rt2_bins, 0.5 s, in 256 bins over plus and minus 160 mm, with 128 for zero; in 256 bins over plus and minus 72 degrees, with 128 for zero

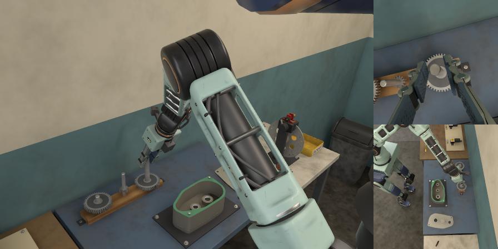R 699 0 122, 48 14 -86, 29 -96 0, 30. Camera -119 293 717, 78 -42 -47, -45 -89 4

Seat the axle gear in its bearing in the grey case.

0 128 128 121 128 128 128 255
